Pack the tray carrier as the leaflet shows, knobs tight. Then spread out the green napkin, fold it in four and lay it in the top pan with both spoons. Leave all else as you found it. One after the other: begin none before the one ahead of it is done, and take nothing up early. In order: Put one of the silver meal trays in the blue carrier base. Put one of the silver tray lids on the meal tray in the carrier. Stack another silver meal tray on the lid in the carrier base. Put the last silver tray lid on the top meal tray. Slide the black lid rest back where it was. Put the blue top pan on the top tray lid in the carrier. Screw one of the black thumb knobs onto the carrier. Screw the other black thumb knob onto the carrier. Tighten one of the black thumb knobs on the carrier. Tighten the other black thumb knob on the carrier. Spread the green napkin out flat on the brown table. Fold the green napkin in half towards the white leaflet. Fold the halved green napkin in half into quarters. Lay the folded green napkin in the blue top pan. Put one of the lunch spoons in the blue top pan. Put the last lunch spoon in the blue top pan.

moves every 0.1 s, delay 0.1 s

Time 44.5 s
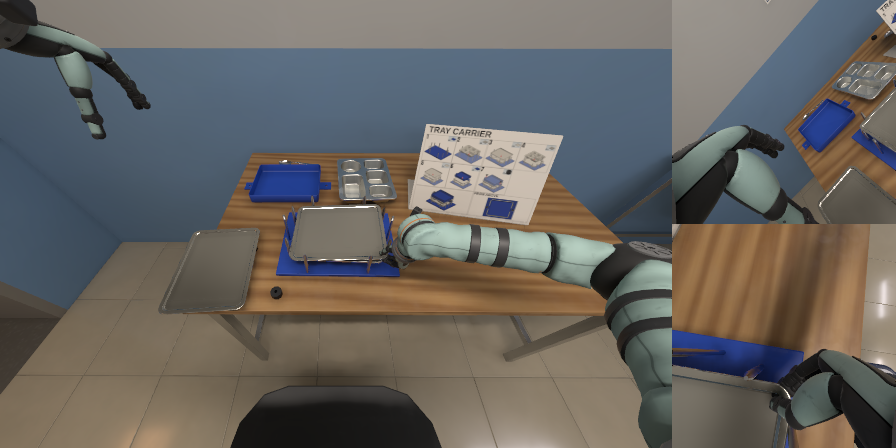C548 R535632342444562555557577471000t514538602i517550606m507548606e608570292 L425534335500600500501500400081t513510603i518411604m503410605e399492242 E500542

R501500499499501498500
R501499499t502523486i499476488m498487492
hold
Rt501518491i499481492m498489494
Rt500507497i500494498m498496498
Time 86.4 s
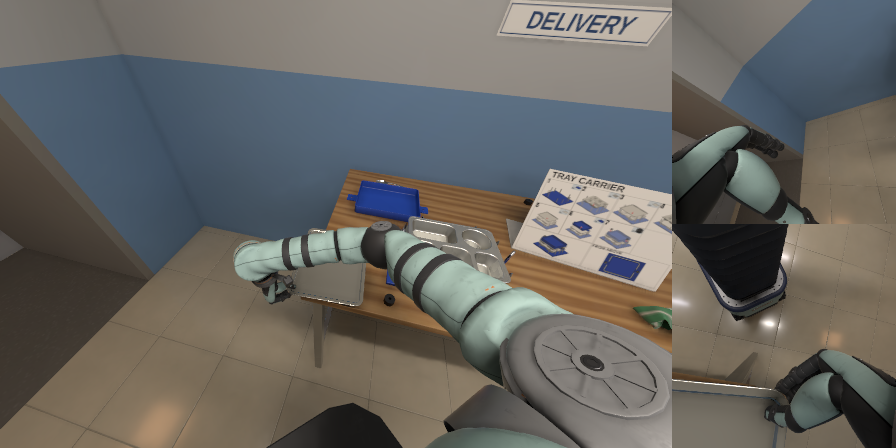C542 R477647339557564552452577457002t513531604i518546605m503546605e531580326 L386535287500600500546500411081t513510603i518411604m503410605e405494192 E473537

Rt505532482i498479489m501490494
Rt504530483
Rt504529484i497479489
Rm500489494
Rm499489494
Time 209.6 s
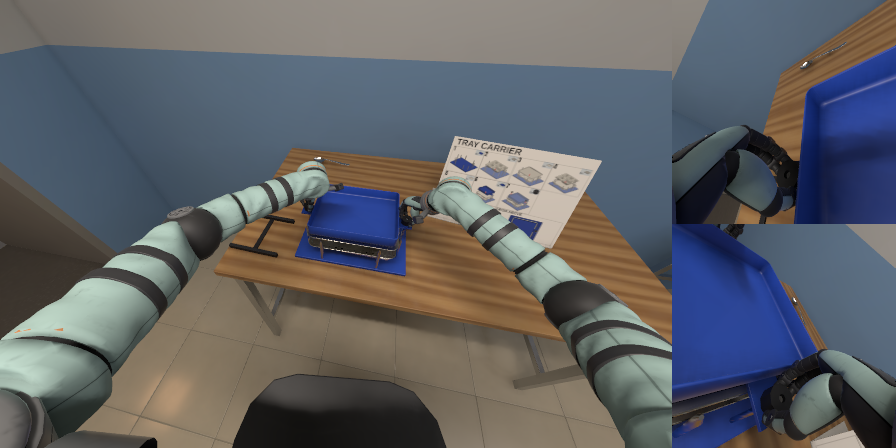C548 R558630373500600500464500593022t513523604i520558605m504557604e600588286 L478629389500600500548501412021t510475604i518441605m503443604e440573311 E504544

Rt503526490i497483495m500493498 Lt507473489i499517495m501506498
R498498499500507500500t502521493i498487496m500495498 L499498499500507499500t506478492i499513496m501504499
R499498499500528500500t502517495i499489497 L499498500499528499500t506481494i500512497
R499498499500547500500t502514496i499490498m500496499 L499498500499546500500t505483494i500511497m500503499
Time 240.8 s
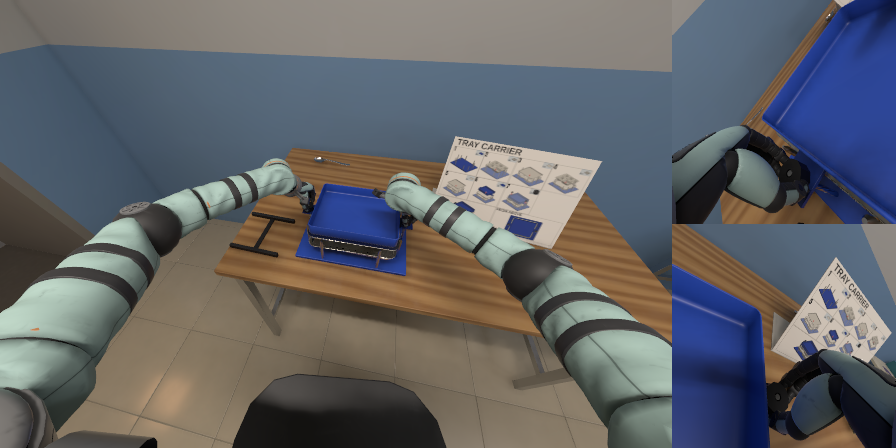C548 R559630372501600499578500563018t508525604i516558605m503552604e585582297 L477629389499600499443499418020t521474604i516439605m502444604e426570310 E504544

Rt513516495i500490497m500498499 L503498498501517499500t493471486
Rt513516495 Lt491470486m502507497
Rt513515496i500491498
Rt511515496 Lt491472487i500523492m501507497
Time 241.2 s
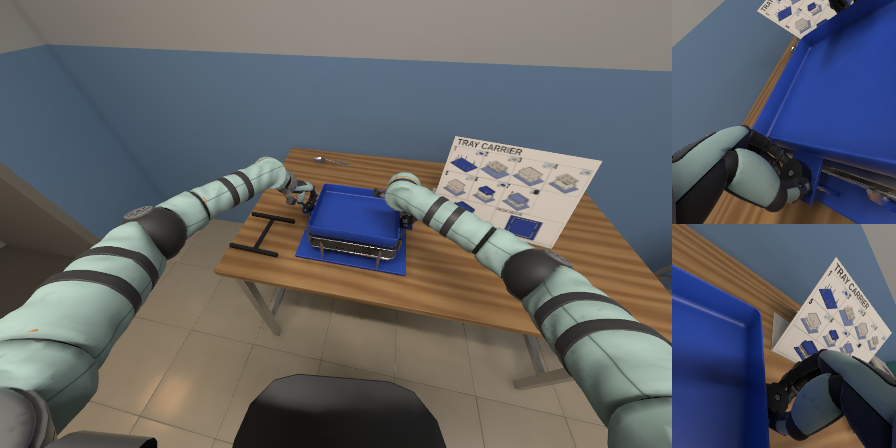C548 R559630372500600499578500563018t508524604i517558605m503552604e585582297 L477629389500600501432500426020t522475604i517439605m503445605e426572310 E504544

Rt506507499i500496499m500499500 Lt496486496i500511498m501503499
Rt501500500i500500499m500501500 Lt501500500i501500500m499500500
Rt501499500i500501500 Lt500501500i501499500m500499500
Rt502498500i500501500m500502500 Lt499501500i501498500m500498500
Rt502498500i500502500m500502500 Lt499501500i500498500m501497500
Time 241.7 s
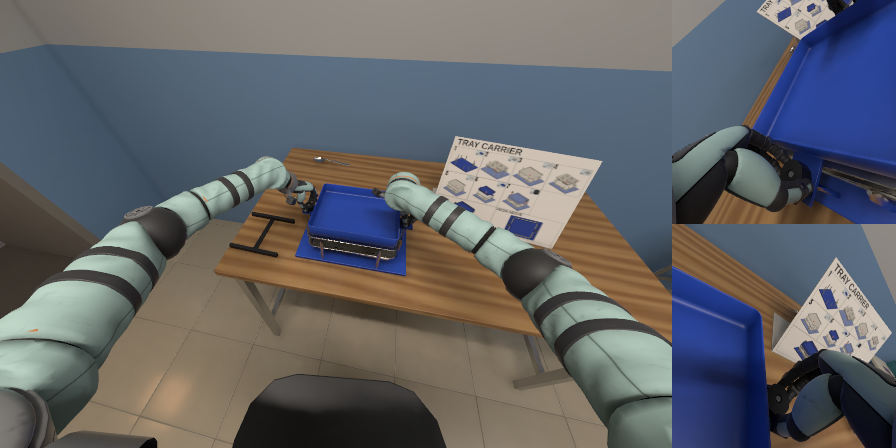C548 R558630372500600500578500563023t506522604i517560605m503554605e585582297 L478629389500600501432500427024t523477604i517437605m502444605e426571310 E504544

Rt502497500i500503500m500503500 Lt499502500i500497500m501496500
Rt504494500i500506500m501507500 Lt499503500i500497500m501495500
Rt506494500i501504500m501508500 Li500499500
Rt505497500i501501500m501507500 Li500501500
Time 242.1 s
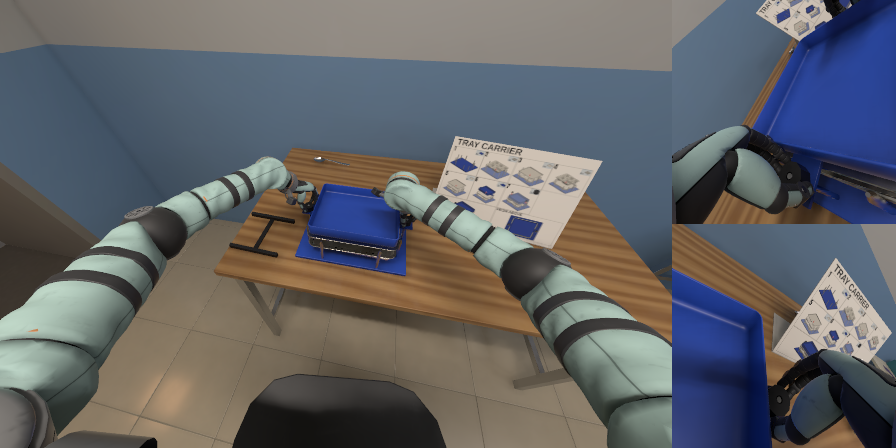C548 R558630373500600500578500563034t510517604i517565605m503561605e585582297 L478629389500600501431500427030t522480604i517435605m503439605e426572309 E504544

Ri501498500m500502500 Lm499500500
R500498499500488500500t502500501i500497501 L500498498499487500500
R500498499500468500500t503500501m500498501 L500498498499468500500i500501500m500501500e496487503
R500498498500455500500t501500500 L501498497500455500500t497503500i500502500m501500500e501493503
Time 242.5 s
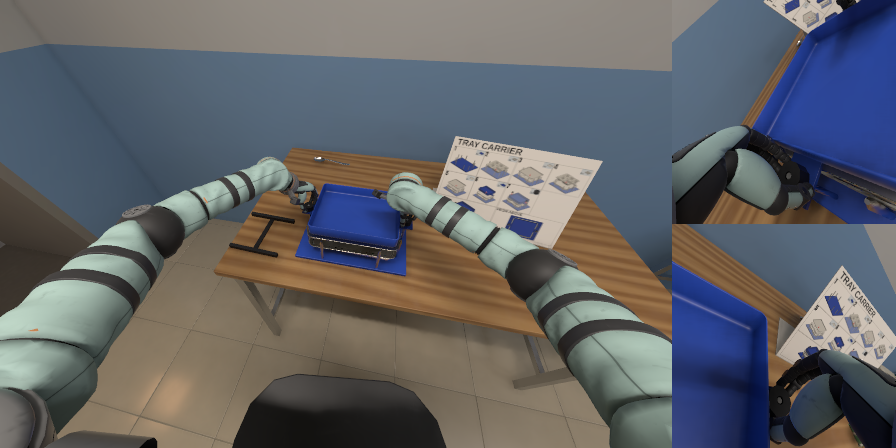C548 R558630373500600499562500579034t513516605i517563606m503563605e591582295 L478629388500600499450499414030t521480604i517436605m502439605e425569310 E504544

R501498498500449501500i500499500m500499500 L502498498500449500500t494503500i501502500m501499500
R501499498500446501500t500504500i500494500m500496500 L501497499501445500500t492497500i501504500m501504500
R501499499500444501500i500493499m500494499 L501497499501444501500t494496500i501505500
R500498499500462501500t500504500i500498499m500495500 L500498499500462501500i500501500
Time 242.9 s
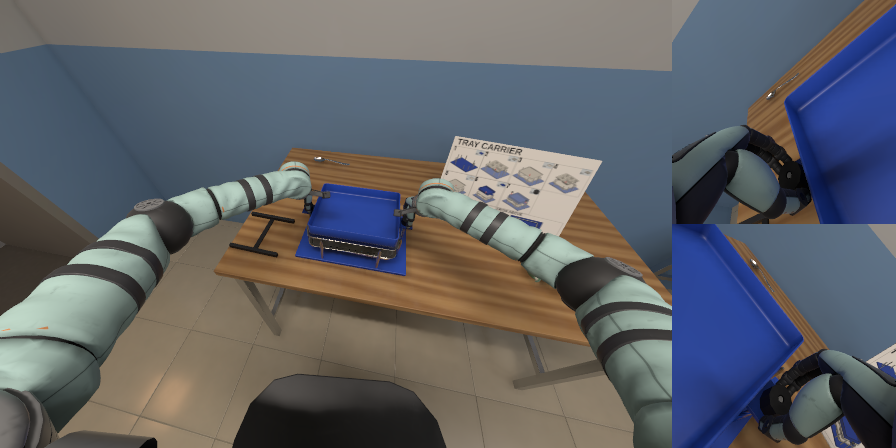C548 R558630372501600499486501599029t513519604i517561606m503560605e604577289 L478629389500600500527500404027t514480604i518439606m503441605e434569312 E504544

R500497499501505501500t500504500m500501500 L500499498500505500500t499501500i500501500m501500500
R498497498500540500500t499500500i500498500m501500500 L498499498500540500500t501490498i500507498m500503499
R497497498500553500500t501510498i500490499m500496499 L497498497500553500500t503477493i499516496m501507498
R498497499501555500500t502523492i500482495m500491497 L498498497500554499500t503468486i499523492m500512495
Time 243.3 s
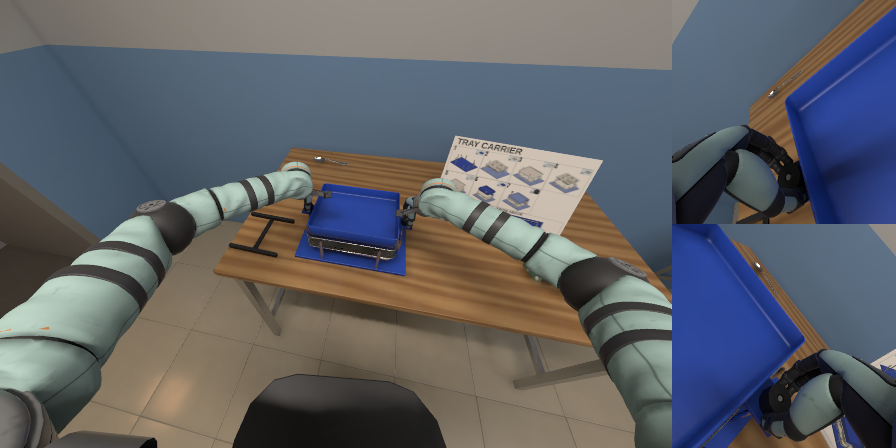C548 R558630372499600499524501597026t512521604i518560606m504559605e600580291 L478629388499600500489499401023t517477604i518440605m503442605e427570310 E504544

R500498499501553499500t504532486i499475491m500487495e459506519 L499498499500553499500t500470487
R500498499501546499500i498477491 L501498499500546499500t495472487i500525491m501512496
R501497498500528499500t511531486m500487495 L502497498501527499500t489473488m502509497
R502497497500510499500t516531486m500486495 L503497496501510500500t486473488i501525491
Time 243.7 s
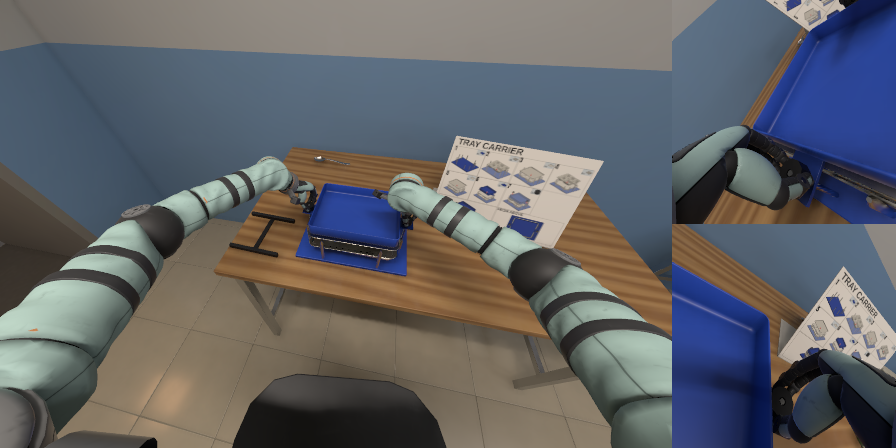C548 R558630372500600500577500564020t501525602i519556605m503558605e586582296 L478629388500600500433500425017t529474603i516441605m502447604e427571308 E504544

Rt519530487i498481493 Lt483473487
Rt520527489i498483494m501487496 Lt481474488i501521493m501505498
Rt514519494i498488496m500491497 Lt489481493i500515496m501504498
Rt504506499i499496499m500497499 Lt496495499i500504499m500501499
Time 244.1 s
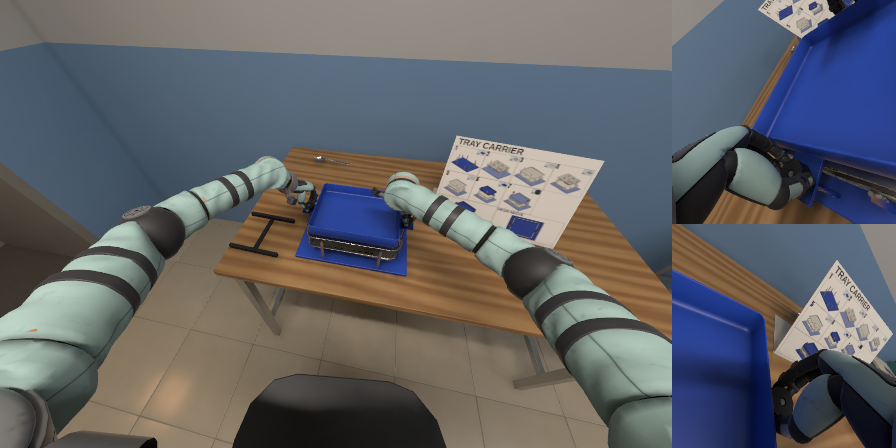C548 R558630372500600501577500563020t502524603i519556605m504558605e586582296 L478629388500600501433500426017t528474603i517441605m502447604e426571308 E504544

Rt499500500i499500500m499500500 Lt501501500i499500500m500499500
Rt499499500i499501500m500501500 Lt500501500i500499500
Rt500498500i499502500m500502500 L502497496t500502500i500499500m500498500
Rt500498500i500502500m500503500 Lt500502500i500498500m500497500
Rt503493500i500505499m500506499 Lt496508501i501495500m501493500
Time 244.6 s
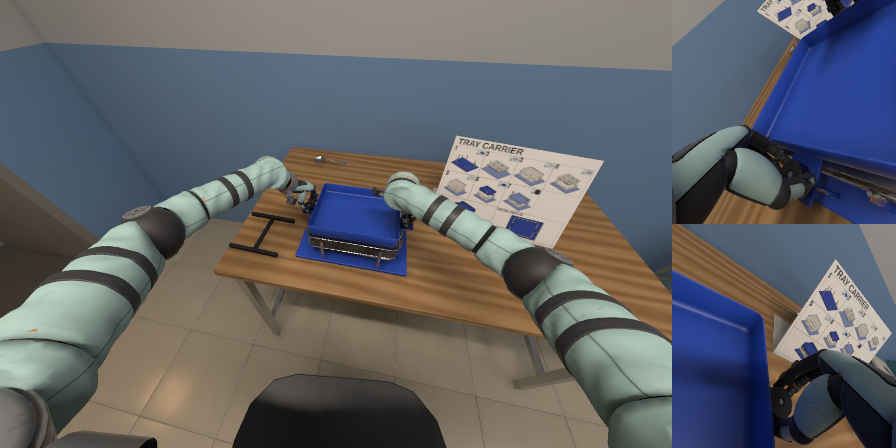C548 R558629372500600500578500563025t500522603i519559605m503560606e585582296 L478629388500600500432500427022t529476603i516438605m502445604e426571309 E504544

Rt507493501i499506499m500504499 Lt491508501i501495499m501492500
Rt509495502i498506500m500501500 Lt489507502i501497500m501492501
Rt508498501i499502500 Lt489503501i501499500m501496501
R500498499i499498501 L501498498m501500500
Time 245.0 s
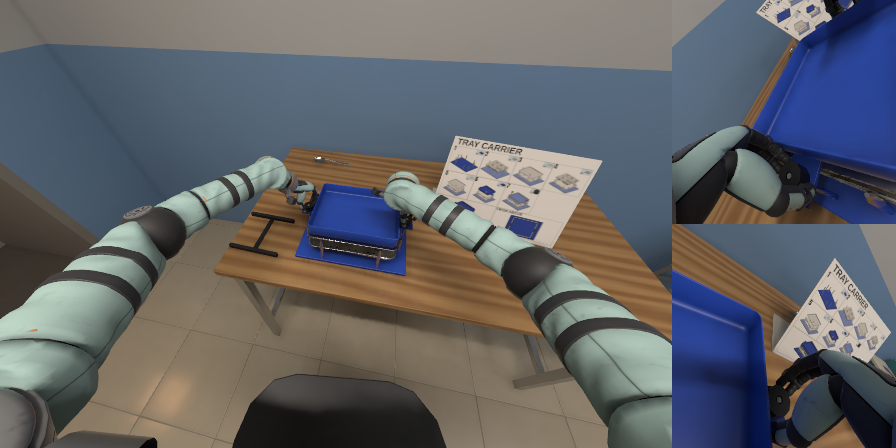C548 R558629373500600500578500562037t508515604i518566605m503564605e585582297 L478629389500600500432500427036t520484604i517434605m503436605e426571309 E504544

R500495499500498500500t503500500 L501495498500498500500t495500500
R500490499500495500500t503500500i500498500 L501490498500495500500i501500500
R500484498500490500500t503500501 L501483498500491500500m500501500
R501478498500486500500 L500478498500487500500
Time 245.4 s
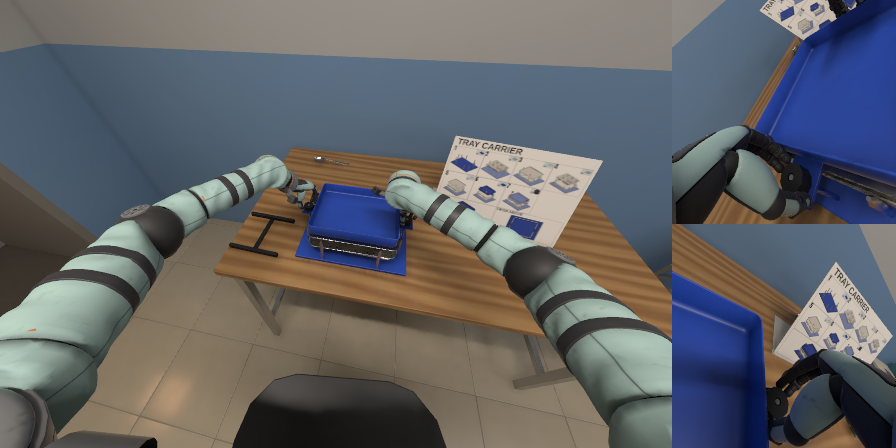C548 R558627373500600500574500567035t512516604i518563605m503564605e588580296 L478626388500600500436500423036t513484605i518434605m503436605e424569309 E504544

R501472498500484500500 L500472498500484500500i500502500
R500469499500484500500 L500469498500483500500
R500470499500484500500 L500470499500484500500i500502500e498478504
R500473499500486500500t500500499 L500472499500486500500e501480504
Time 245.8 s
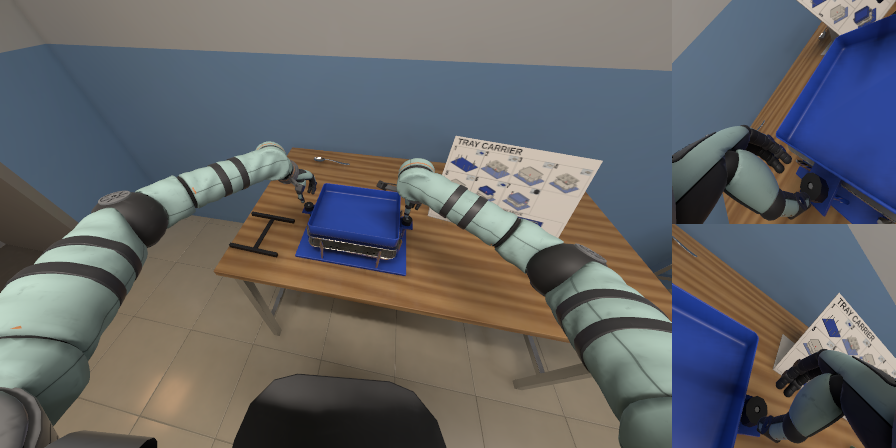C548 R558615373500600500556499583035t513516605i518563605m503564605e595576296 L478615388500600500456500410035t513484605i518436605m503437605e421560311 E504544

R500480499500490500500 L500479499500490500500
R500487499500494501500 L500487499500494500500
L500495499500497500500
R500497499 L500497499500499500500
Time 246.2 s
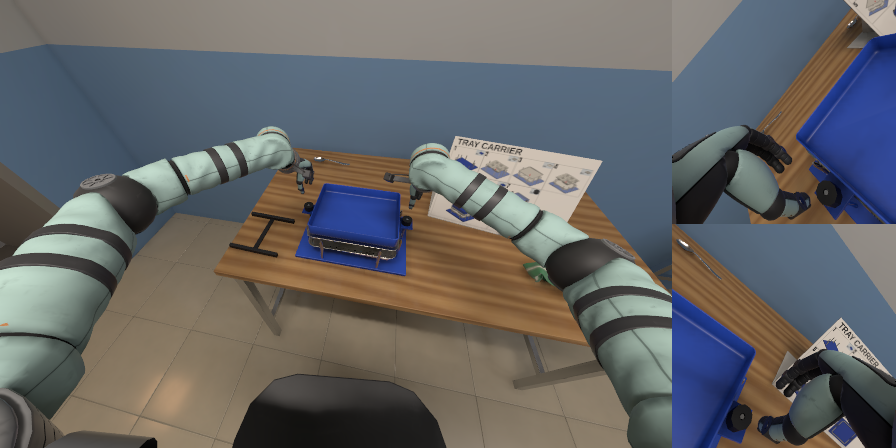C548 R558608373500600500544500590035t513516604i518563605m503564605e598573295 L478608389500600500468500405035t513484605i518437605m503437605e421556311 E504544

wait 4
R500499498
hold
R500499498
hold
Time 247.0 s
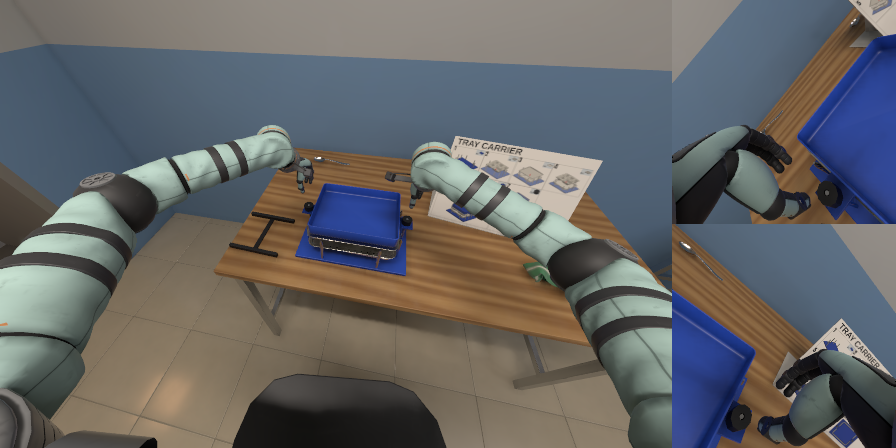C548 R558608372500600500544500590035t513516604i518563605m503564605e598573295 L478608389500600500469500405035t513484605i518437605m503437605e421556311 E504544

hold
B500499500
B502494499
B504486497
B506476495
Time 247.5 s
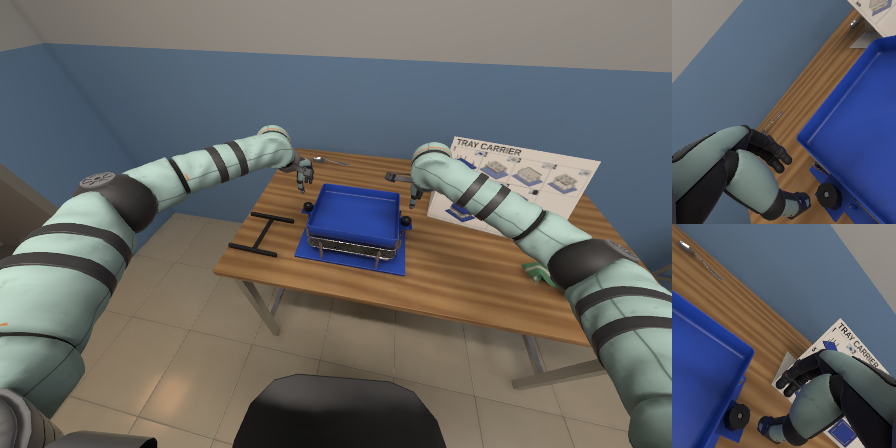C548 R559608373500600500545499590035t513516604i518563605m503564605e600573296 L479608389501600500469501405035t513484605i518437605m503437605e423556312 E504544

B509467494
B511458492
B513451490
B514445490
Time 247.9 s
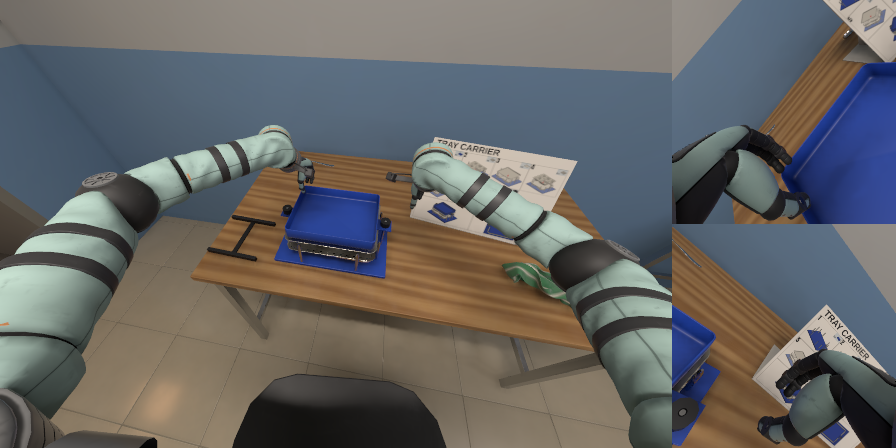C548 R559608373500600500545500589035t513516604i518563605m503564605e599573295 L479608389500600500469500405035t513484605i518437605m503437605e422556311 E504544

B515441489
B516437488
B517436487
B517435487
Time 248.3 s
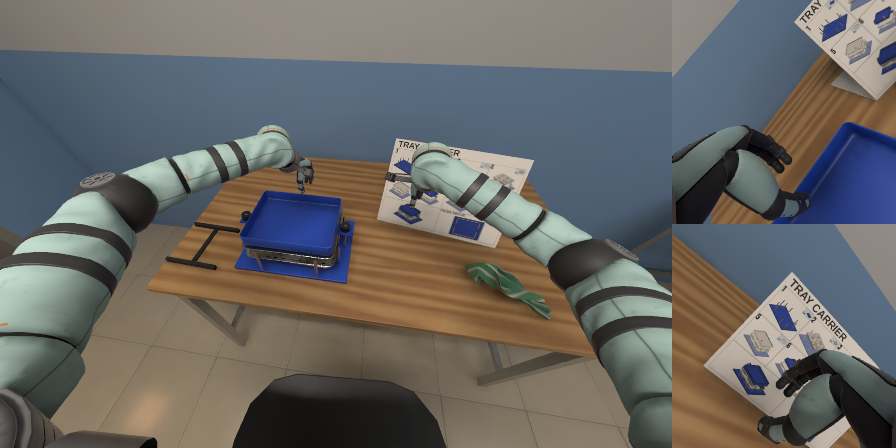C548 R558608372500600500545500590035t513516604i518563605m503564605e598573295 L478608389500600500469500405035t513484605i518437605m503437605e421556311 E504544

B516437488
L500498498 B515439489
B514443489
B513449490
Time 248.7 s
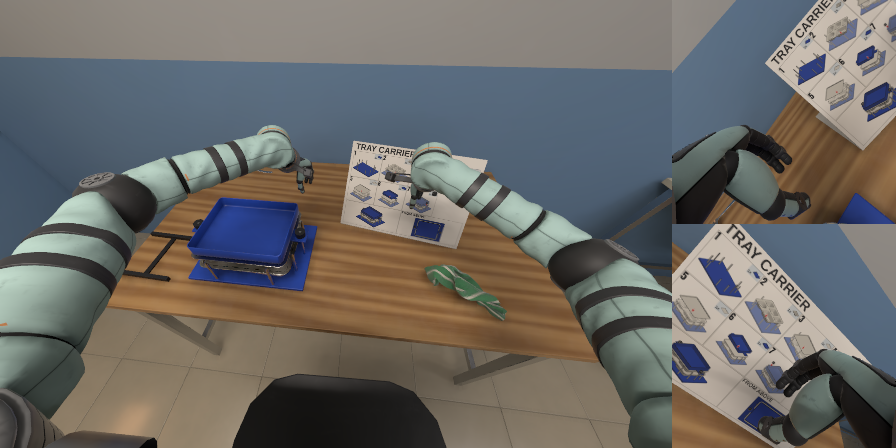C548 R558609372499600500544500590035t513516604i518563605m503564605e597573295 L478608388500600500469500405035t513484605i518437605m503437605e420556311 E504544

B512456491
B510464493
B507472495
B505482496
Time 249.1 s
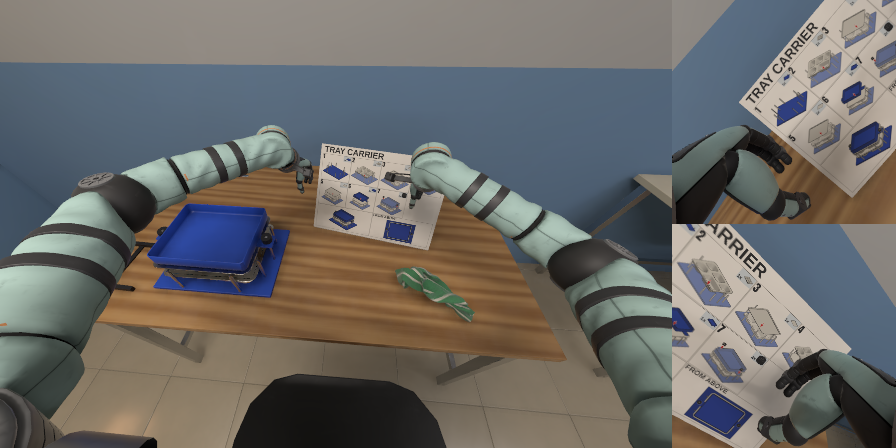C548 R557609372499600500545500590035t513516604i518563605m503564605e596573295 L477608388500600500469500405035t513484605i518437605m503437605e419556310 E504544

R497497498500500499500 B502492498
R497497498
hold
hold
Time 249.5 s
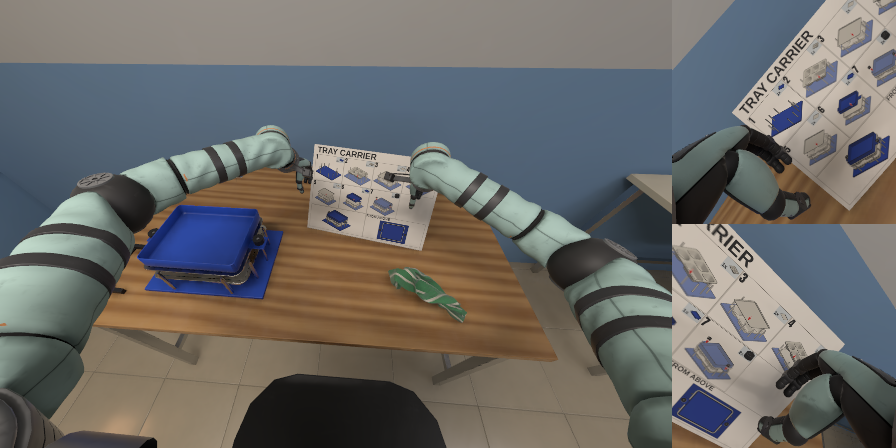C548 R558608372500600500544500590035t513516604i518563605m503564605e598573295 L478608388500600500469500405035t513484605i518437605m503437605e421556311 E504544

hold
hold
hold
hold
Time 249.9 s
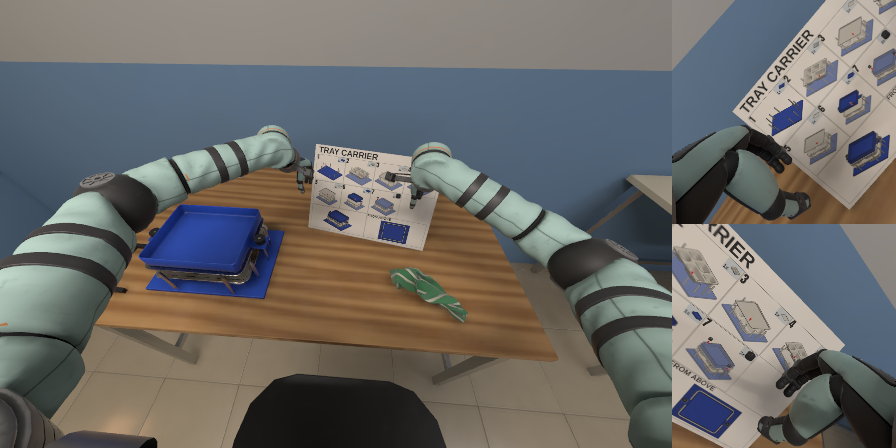C548 R558609372500600500545500590035t513516604i518563605m503564605e597573295 L478608388500600500469500405035t513484605i518437605m503437605e421556311 E504544

hold
hold
hold
R500498499 L500497499
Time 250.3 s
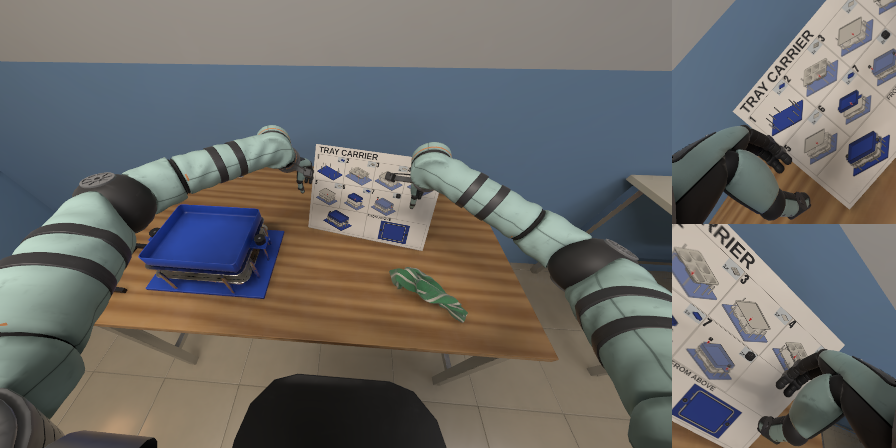C548 R558608372500600500545500590035t513516604i518563605m503564605e598573295 L478608389500600500469500405035t513484605i518437605m503437605e421556311 E504544

R500497499e500503503 Le501503502
Re501507504 Le499506503
Re502510505 L500498498e498509504
Re502510506 Le497509504
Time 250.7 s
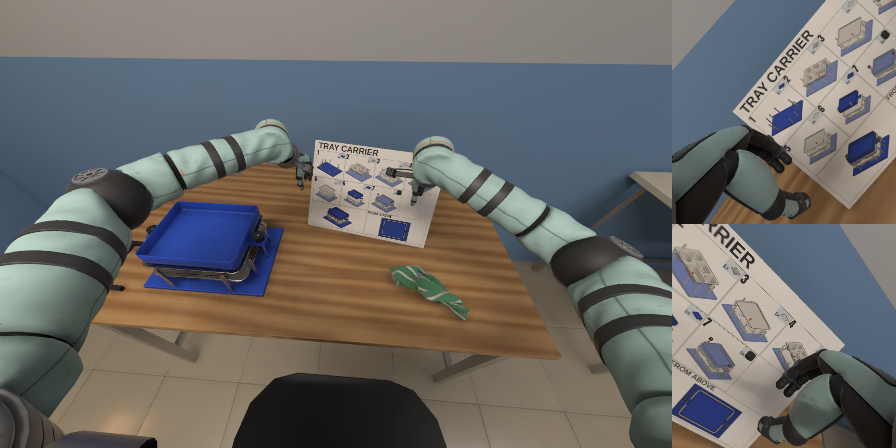C549 R558604371500600500544500590035t513516604i518563605m503564605e598571295 L478603387500600500469500405035t513484605i518437605m503437605e420554310 E504544

Re502511507 Le497509505
Re502511507 Le497509505
Re502510507 L500498499e498509505
R500498498e501508506 Le499509504
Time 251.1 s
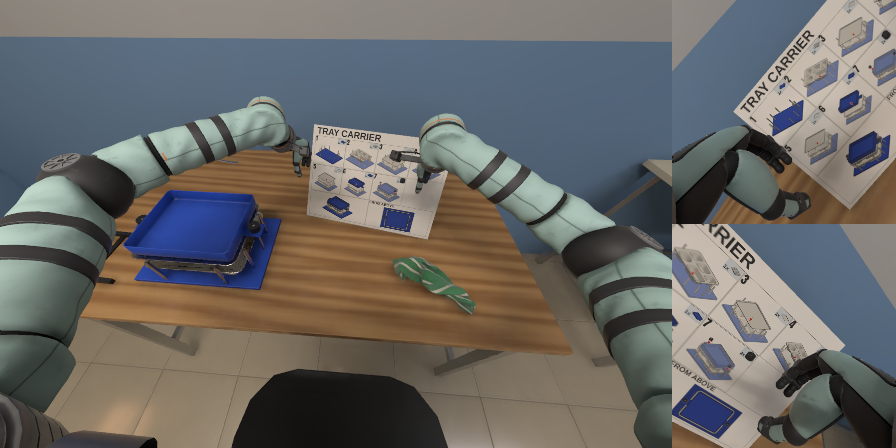C551 R558595367500600500544500590035t513516604i518563605m503564605e600567294 L478595383500600500469500405035t513484605i518437605m503437605e417549308 E504544

Re500507505 L500498499e500507503
R500498499 Le501504502
hold
hold
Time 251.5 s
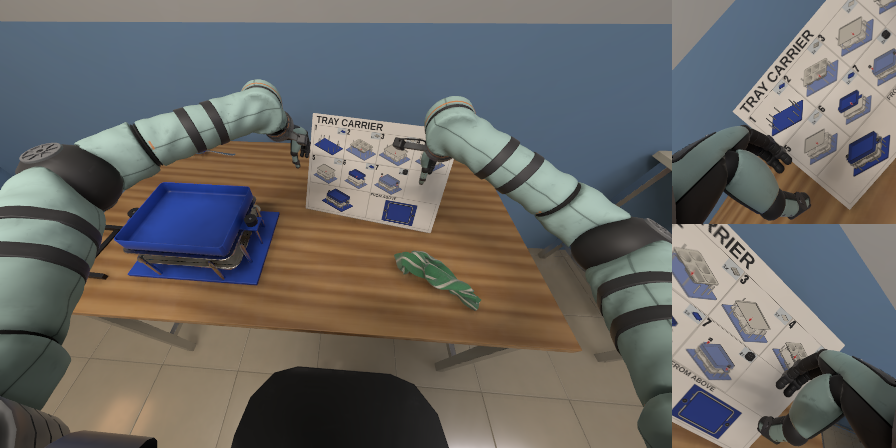C551 R558592365500600500544500590035t513516604i518563605m503564605e600566293 L478591381500600500469500405035t513484605i518437605m503437605e416547307 E504544

hold
hold
hold
R503500495500498500500t500501500i500499500m500499500 L504500495500501500500t500498500i500501500
R507500491500495500500t500509499i500494499m500497499 L510501489500502500500t500491499i500506500m500502500
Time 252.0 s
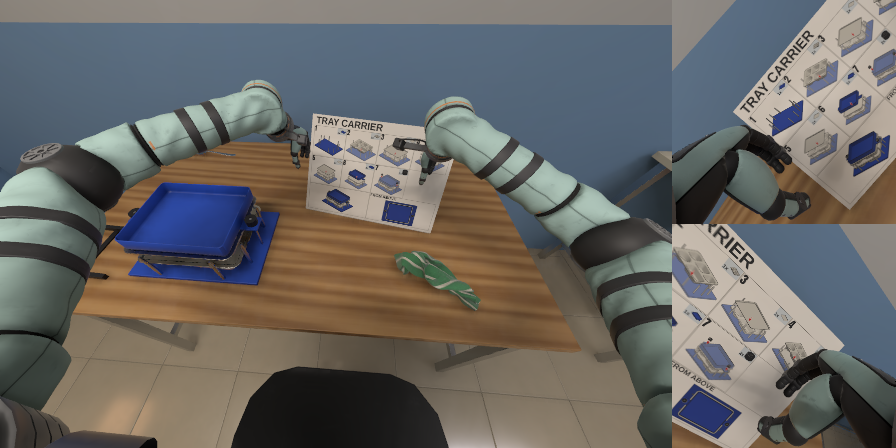C551 R558592365500600500544500590035t513516604i518563605m503563605e601566292 L478591381500600500469500405035t513484605i518437605m503437605e416547307 E504544

R514501484500491500500t500503500i500498500m500499500 L519502480500503500500t500497500i500502500m500501500
R520503478500487500500t500511498i500494499m500496499 L527503472500504500500t499501500
R524504474500484500500t499496501i500502501m500500501 L533504467500506500500
R526505473500483500500 L536505465500507500500
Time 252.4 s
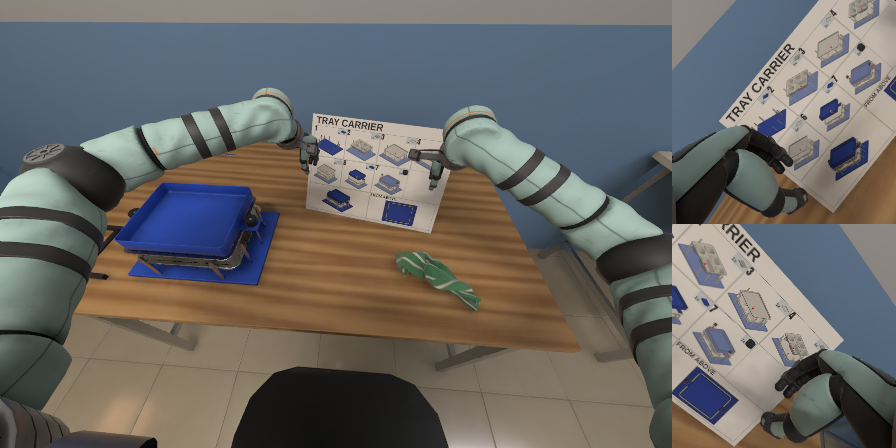C551 R565594358500600501529499596023t513523603i518558605m503560605e613568283 L487593372500600500463500407030t513481604i518439605m503438605e418548308 E504544

R527505472500482500500m500501500 L536506464500506500500
R527506472499482500500 L536506464499506500500t500501500
R526506472499482500500i500501500 L536505464499507500500
R526505472499482500500 L535506464500507500500
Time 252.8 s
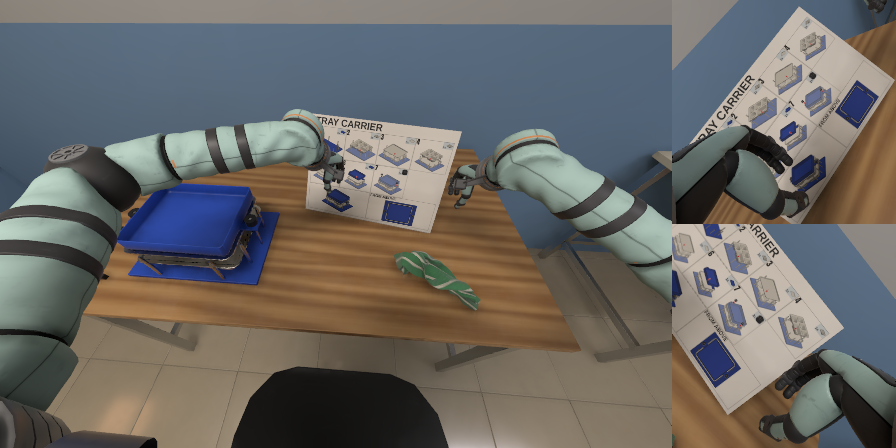C551 R577597346500600501502499600031t512517605i518561606m503561605e626568266 L504596357500600500454500411032t513483604i518439605m503438605e424549310 E504544

R526505472499483500500 L535506463500506500500
R525505472499483500500 L536505463499506499500
R525505473500482500500e514492463 L535505464499507499500
R526505473500482500500e511492464 L534506465500507500500
